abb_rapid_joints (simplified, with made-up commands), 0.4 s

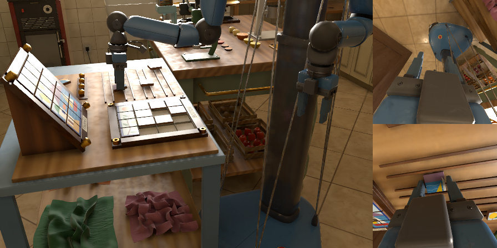R joints 40 2 102 1 -100 -10, 376 -455 917, 6 -3 -100, -49 -87 -1, 56. L joints 4 -41 139 0 -99 -4, 190 223 949, 0 0 -100, 0 -100 0, 56. Torso joints 796. Base. Camera 1085 626 1399, -62 -63 -46, -71 70 -1
T_ROB_R: MoveAbsJ [39.6,1.7,102.3,1.1,-100.1,-10.1], v10, fine, tool0;
T_ROB_R: g_MoveTo 56.4;
T_ROB_L: MoveAbsJ [3.5,-40.6,139.4,-0.2,-99.0,-3.5], v10, fine, tool0;
T_ROB_L: g_MoveTo 56.2;
Set_torso [795.9];
Set_base [0.0,0.0,0.0];

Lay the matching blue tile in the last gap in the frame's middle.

T_ROB_R: MoveAbsJ [39.8,1.9,102.0,1.5,-100.4,-10.2], v10, fine, tool0;
T_ROB_R: g_MoveTo 46.4;
T_ROB_L: MoveAbsJ [3.4,-40.6,139.4,-0.2,-99.0,-3.5], v10, fine, tool0;
Set_base [0.0,0.1,0.0];
